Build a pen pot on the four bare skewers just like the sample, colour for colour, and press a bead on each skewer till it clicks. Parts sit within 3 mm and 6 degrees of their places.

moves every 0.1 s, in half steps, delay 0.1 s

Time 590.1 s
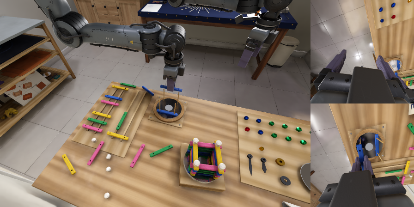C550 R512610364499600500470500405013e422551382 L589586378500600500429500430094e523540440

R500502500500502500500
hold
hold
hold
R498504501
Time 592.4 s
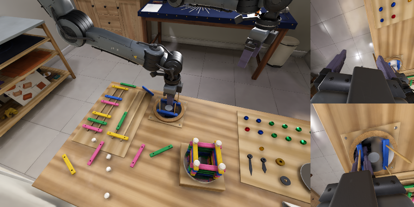C550 R512632364500600500469500405020e427550381 L589587378500600500429500430094e523540440

hold
R500496500
R500478500
R499456498
R500424500
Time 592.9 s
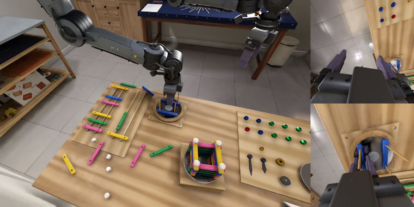C550 R512630364500600500469500405023e426550381 L589587378500600500429500430094e523540440

R498402499
R482416494
R458444488
R422468479
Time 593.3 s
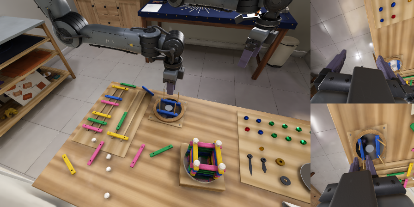C550 R510612364501600500469500405023e421552382 L589586378500600500429500430094e523540440

R392484468
R379496455
R380504447
R390514434
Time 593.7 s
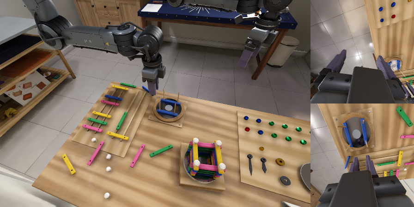C550 R489607357501600500469500405023e403555386 L588587378500600500429500430094e523540440

R399522421
R413528411
R424536406
R434552406
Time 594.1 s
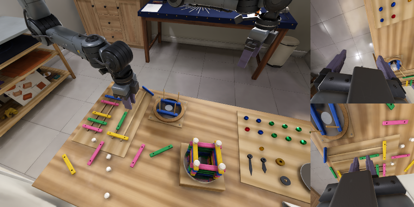C550 R467611340500600500469500405023e393554393 L588587378500600500429500430094e523540440

R446562413
R466556441
R483542467
R493524487
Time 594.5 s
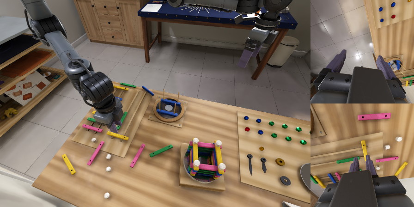C550 R455623323500600500469500405023e396555390 L589587378500600500429500430094e523540440

R499508496
R502500499500500500500
hold
R500502500
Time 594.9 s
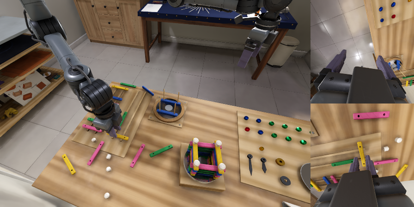C550 R454626321500600500469500405023e396555388 L589587378500600500429500430094e523540440

R500516500
R500530500
R500536500
R500534500
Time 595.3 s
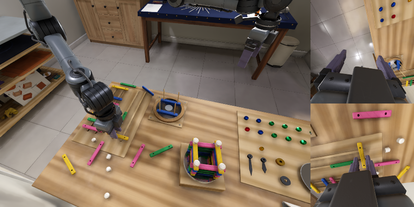C550 R454630321500600500469500405023e396555388 L589587378500600500429500430094e523540440

R500520500
hold
hold
R500500500500500500487
hold
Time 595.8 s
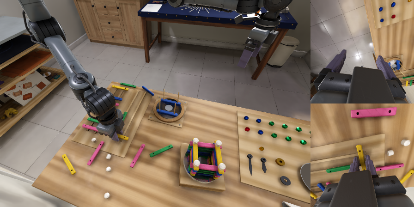C550 R454634321500600500469500405023e396555386 L589587378500600500429500430094e523540440

hold
hold
hold
hold
R503482503500498500497
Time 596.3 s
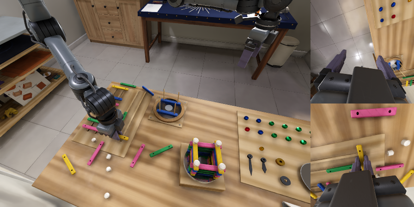C550 R454635321500600500469500405013e396555386 L589587378500600500429500430094e523540440

R508464506500492500497
R526456522500474500497
R548454539500454500497
R562456548500444500506
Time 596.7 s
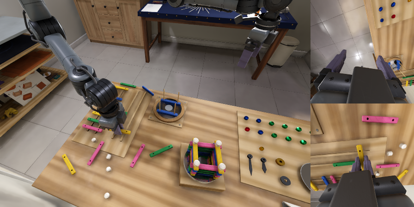C550 R458627324500600500483500401013e396555388 L588587378500600500429500430094e523540440

R567460551500438500500
R568462554502436499500
R569464556502436499500
R571468556500434500500
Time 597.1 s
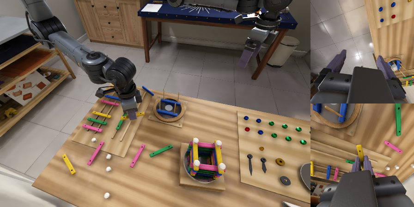C550 R473618336500600500530500405013e398555387 L589587378500600500429500430094e523540440

R568470554500434500500
R568472554502436499500
R569476556502436499500
R568482554500436500500
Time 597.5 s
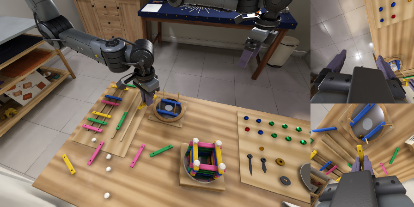C550 R488611349500600500573500432013e407554385 L589587378500600500429500430094e523540440

R563486550500440500500
R547498537502456499500
R531508523502472499500
R513508511
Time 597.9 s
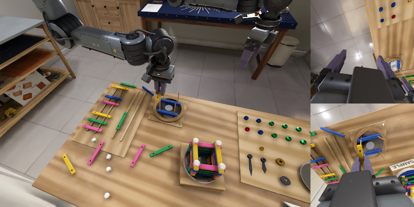C550 R500610358500600500594500466013e416553384 L589586378500600500429500430094e523540440

R503502503500496500500
hold
hold
hold
R500504500
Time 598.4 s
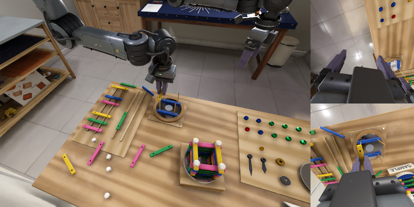C550 R501610359500600500595500469013e418553383 L589587378500600500429500430094e523540440

R500508500
R500514500
R499520498
R499528498
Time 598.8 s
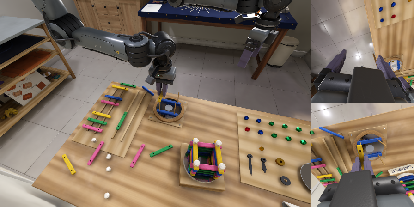C550 R501613359500600500595501469013e418553382 L589587378500600500429500430094e523540440

R500536500
R502550501
R500562500
R499554498499500498500
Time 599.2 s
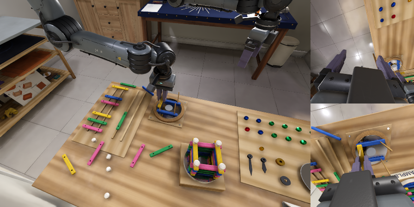C550 R501623359499600500595501469013e417552377 L589587378500600500429500430094e523540440

R498540499
R500522500
hold
hold
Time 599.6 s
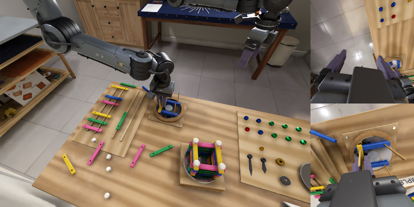C550 R501630359500600500595500469013e417552372 L589587378500600500429500430094e523540440

R501502502500500500510
hold
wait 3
R500500500
R499496498
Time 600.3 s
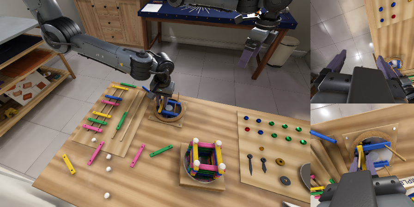C550 R501630359500600500595500469023e418552372 L589587378500600500429500430094e523540440

R500478500
R501456502
R502426501
R501408504500502500500
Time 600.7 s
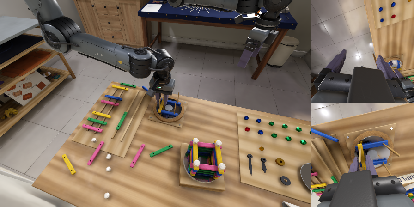C550 R501625359500600500595500469023e417552374 L589587378500600500429500430094e523540440

R498426525500510500500
R496454555501520502500
R494474588501534502500
R494484609500544500500
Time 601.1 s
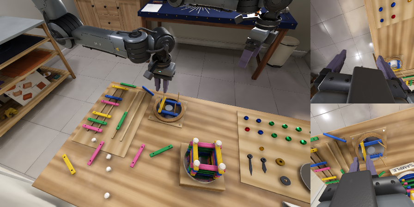C550 R501609365500600500592500462023e416553385 L589587378500600500429500430094e523540440

R487492617500548500500
R480496613500552500500
R467500604502556499500
R454504593502560499500
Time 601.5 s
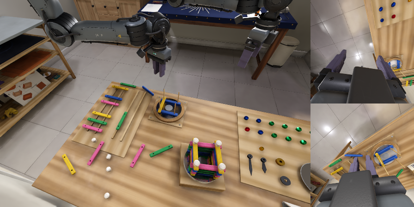C550 R498607390500600500572499431023e409554390 L589587378500600500429500430094e523540440

R435510569502562499500
R418514542502562499500
R405516515502560499500
R397520494500558500500
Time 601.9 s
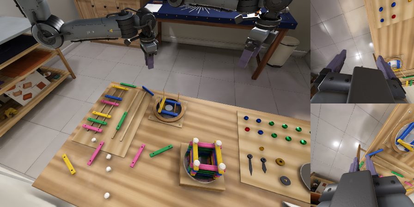C550 R484608406501600500532500405023e395555387 L589587378500600500429500430094e523540440

R392526477500554500500
R391530464500550500500
R396538459500544500500
R406544458500540500500
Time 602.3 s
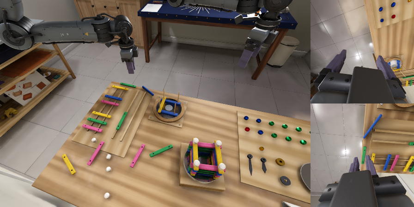C550 R460614401501600500490500400023e372550379 L589587378500600500429500430094e523540440

R432540468500528500500
R462532481500516500500
R485520491
hold
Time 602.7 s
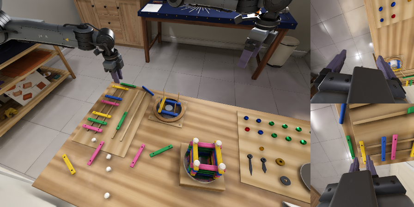C550 R445622395501600500468500405023e358544378 L588587378500600500429500430094e523540440

R498500501500500500500
hold
R500502500
R502510499
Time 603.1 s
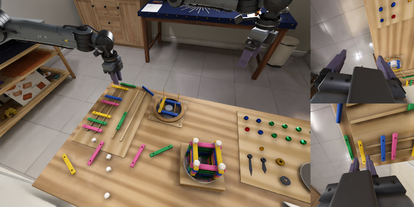C550 R444623394502600500468500405023e358543378 L589587378500600500429500430094e523540440

R502522499e507506511
R502536499501498502500e510508516
R498544501e514508513
R502536499e513506509
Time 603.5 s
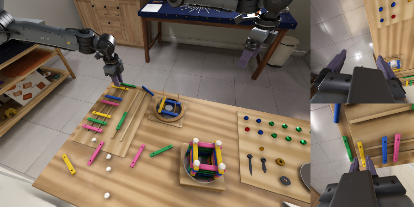C550 R444628394501600500468500405023e359544381 L589587378500600500429500430094e523540440

R499526498
R500514500
hold
R500500500
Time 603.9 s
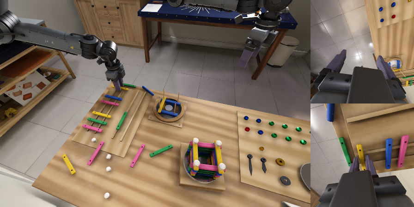C550 R445634394501600500469500405023e361545382 L589587378500600500429500430094e523540440

R500500500500500500487
hold
hold
hold
hold
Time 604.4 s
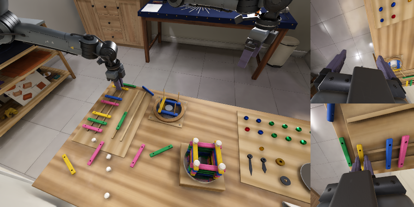C550 R445634394501600500469500405013e361545382 L589587378500600500429500430094e523540440

hold
R500500500500500500497
R500500500500500500497
R500500500500500500497
R500500500500500500497
R500500500500500500497
R500500500500500500506
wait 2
R509484494500494500500
R524466488500486500500
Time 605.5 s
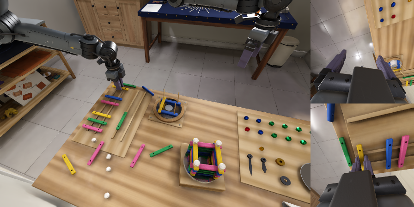C550 R445634394500600500469500405013e361545382 L589587378500600500429500430094e523540440

R543448476501472502500
R562432467501462502500
R576430457500456500500
R581438454500450500500
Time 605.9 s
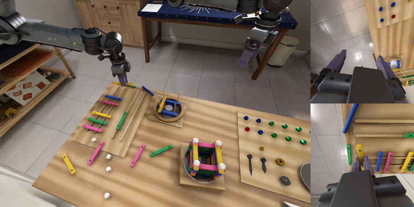C550 R456621388500600500492500400013e366548384 L589587378500600500429500430094e523540440

R583448453500448500500
R587458452498446501500
R589468452498446501500
R590474449500444500500
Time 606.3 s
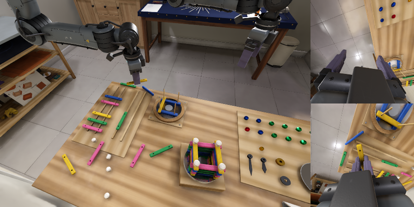C550 R475611377500600500533500406013e383553392 L589587378500600500429500430094e523540440

R591482451500444500500
R593488451500444500500
R592494447500444500500
R592500449499444498500
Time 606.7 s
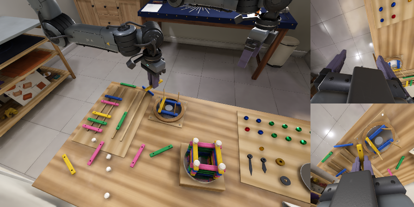C550 R495607366499600500570501429013e407554390 L589587378500600500429500430094e523540440

R589508452499446498500
R581512454499450498500
R561512465499462498500
R538510478500476500500
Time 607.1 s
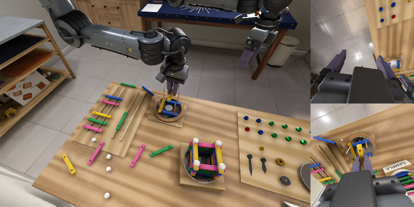C550 R514609356500600500592500461013e428550378 L589586378500600500429500430094e523540440

R516506492500488500500
R505502497
hold
hold
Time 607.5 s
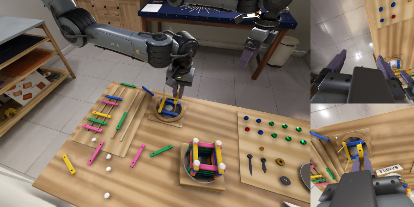C550 R517610354500600500595500469013e433547373 L589587378500600500429500430094e523540440

hold
R498504501
R498508501
R500514500
R500520500
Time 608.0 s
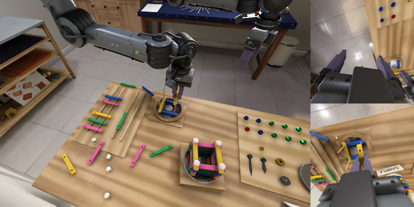C550 R517611354500600500595500469013e433547373 L589587378500600500429500430094e523540440

R500528500
R500538500
R502552499
R500560500
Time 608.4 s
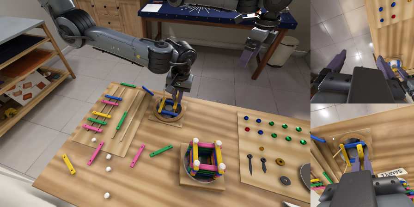C550 R517619354500600500595501469013e433546370 L589587378500600500429500430094e523540440

R500554500
R500540500
R499520498
hold
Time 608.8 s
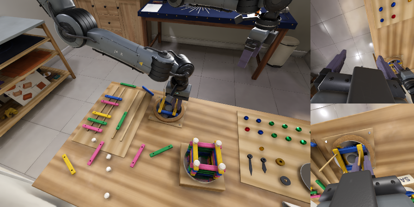C550 R517630354500600500595500469013e436544366 L589587378500600500429500430094e523540440

hold
hold
R500500500500500500510
hold
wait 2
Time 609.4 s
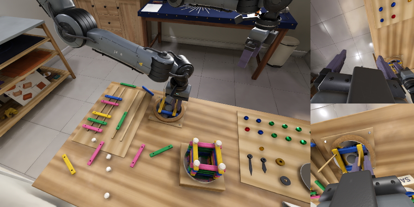C550 R517630353500600500595500469013e435544366 L589587378500600500429500430094e523540440

hold
hold
R501492502
R501474502
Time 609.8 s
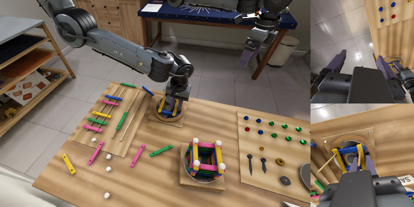C550 R517630353500600500595500469023e435544366 L589587378500600500429500430094e523540440

R501448502
R502420499
R497416490500504500500
R491436475500512500500
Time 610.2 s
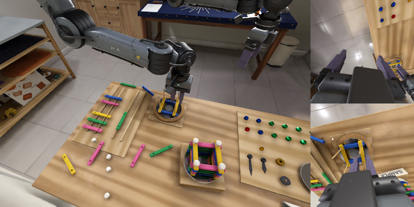C550 R517616353500600500595500468023e433546369 L589587378500600500429500430094e523540440

R481464451501524502500
R469486423501538502500
R465506406500546500500
R462524402500548500500
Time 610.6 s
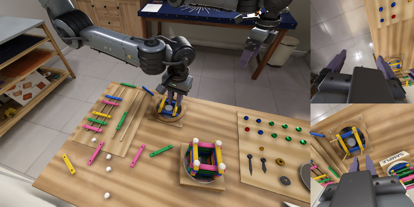C550 R512609340500600500585500448023e431547371 L589586378500600500429500430094e523540440

R463538406500548500500
R465548408498548501500
R468556411498544501500
R470560417500540500500
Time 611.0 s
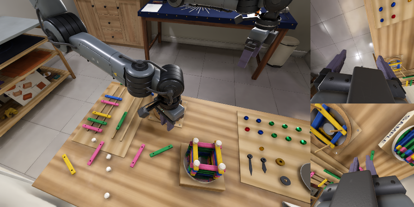C550 R504619319500600500561501421023e428546362 L589587378500600500429500430094e523540440

R474554432499534498500
R482540455498524499500
R490524478498512501500
R498510492
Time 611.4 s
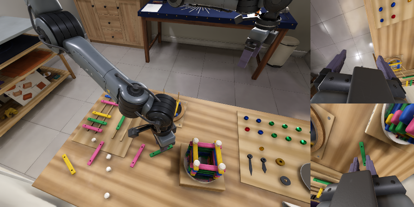C550 R499629306500600500541500409023e430542354 L589587378500600500429500430094e523540440

hold
hold
R500516500
R500532500
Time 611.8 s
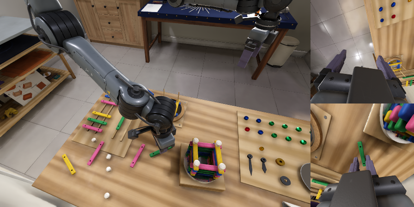C550 R499630306500600500541500409023e431541353 L589587378500600500429500430094e523540440

R500536500
R502532501
R501520502
R500506500
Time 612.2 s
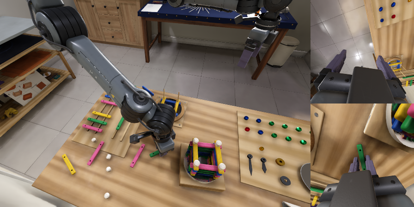C550 R499638306500600500541500409023e435538350 L589587378500600500429500430094e523540440

hold
R499500498500502500487
R500500500
hold
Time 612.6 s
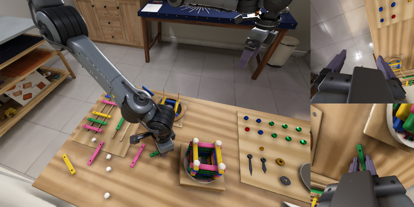C550 R499638306500600500540500409023e435538350 L589587378500600500429500430094e523540440

hold
hold
hold
R501484504500502500497
R503462512500504500497
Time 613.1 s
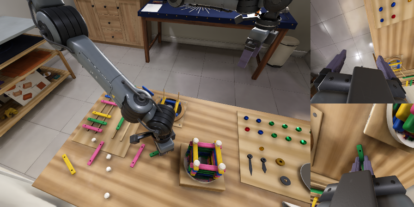C550 R499638306500600500540500408013e435538350 L589587378500600500429500430094e523540440

R506440531500514500497
R510424553500526500497
R511422574500534500506
R514428583500540500500
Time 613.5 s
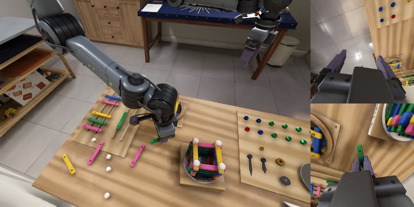C550 R501623315500600499527499404013e428545359 L589587378500600500429500430094e523540440

R515438589502546499500
R517450595502548499500
R517470597501548502500
R519486594501546502500
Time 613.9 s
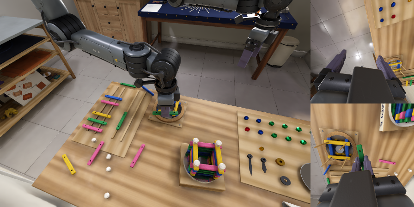C550 R504610335501600500492500400013e423550373 L589587378500600500429500430094e523540440

R514498571500534500500
R507504544502520499500
R503504520502510499500
hold
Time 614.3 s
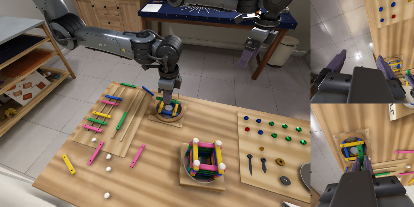C550 R506610348500600500470500405013e421552378 L589587378500600500429500430094e523540440

hold
hold
R498504501
R498508501
R499514498
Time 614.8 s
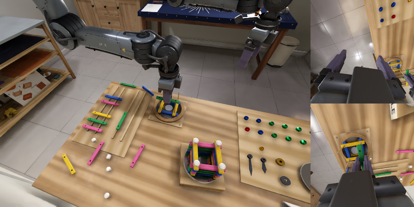C550 R506611348500600500469500405013e421552379 L589587378500600500429500430094e523540440

R499520498
R500526500
R500532500
R500544500
